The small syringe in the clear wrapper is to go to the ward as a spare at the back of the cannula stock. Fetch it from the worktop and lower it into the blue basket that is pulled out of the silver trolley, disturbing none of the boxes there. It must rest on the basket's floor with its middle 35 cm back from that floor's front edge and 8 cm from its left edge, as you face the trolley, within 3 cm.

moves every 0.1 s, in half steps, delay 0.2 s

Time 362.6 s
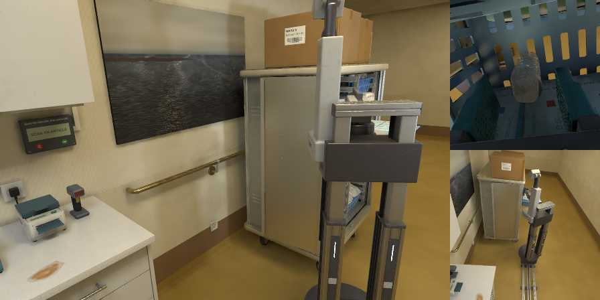C516 R690598704481596518569500573057e691550672

hold
hold
hold
hold
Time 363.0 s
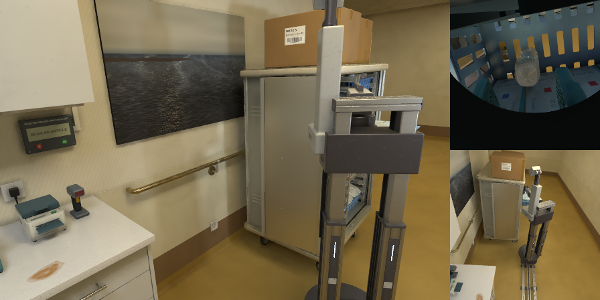C516 R690591704481597518569500573057e691544672

hold
R512498489501500502500
R527498475502500504500
R544496459505500504500
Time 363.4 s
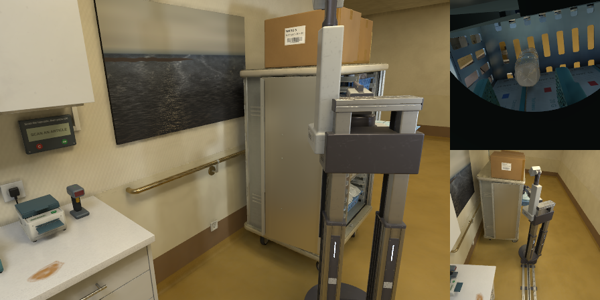C516 R691591704481596518568500573057e691544672

R555496449505500506537
R566494439505500506500
R572494434506500508500
R575494432506500508500
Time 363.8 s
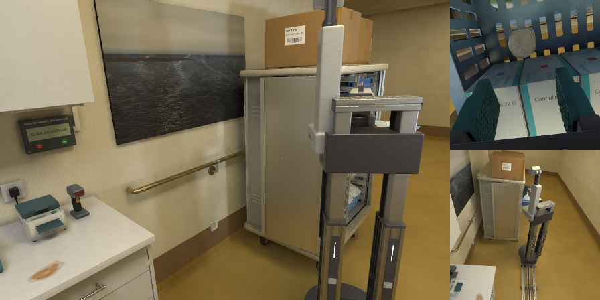C516 R701590694477595521568500573057e700544662

R576494429506500508500
R575494432508500507500
R572494434507500505500
R565494442505500506500
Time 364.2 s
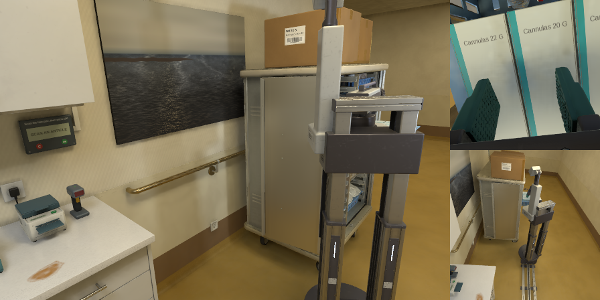C516 R715589681472592526568500573062e713544649

R553496450503500505500
R540496464502500504500
R527498475501500502500
R516498487
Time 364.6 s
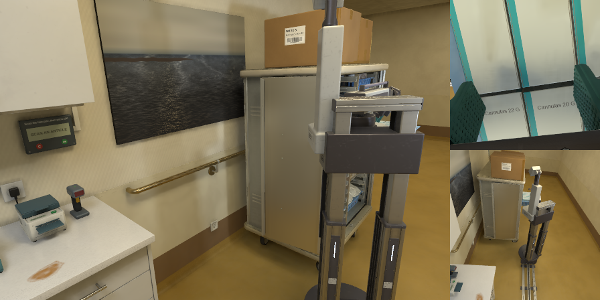C516 R726588671468590529568500573094e723544639

hold
R500500500500500500500
hold
hold
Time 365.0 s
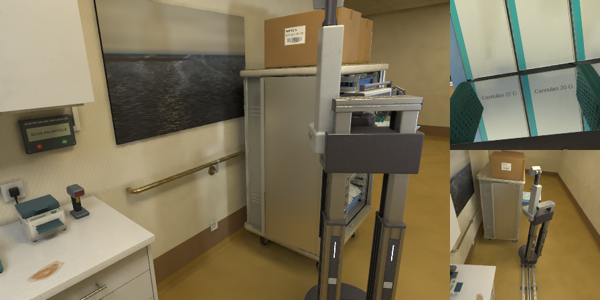C516 R728588669468590530568500573094e724544638

hold
hold
hold
hold
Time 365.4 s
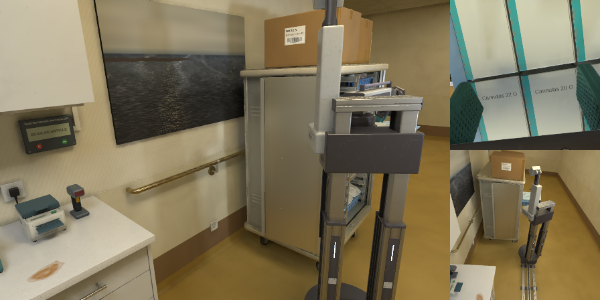C516 R727588669468590530568500573094e724544638

hold
hold
hold
hold
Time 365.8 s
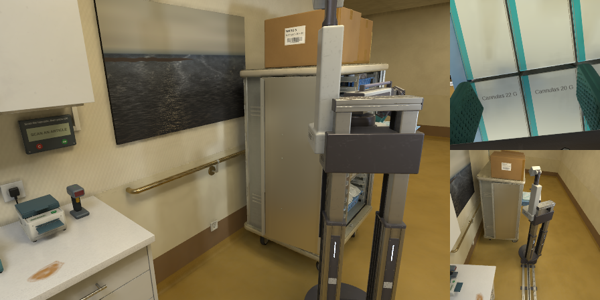C516 R727588669468590530568500573094e724544638

done
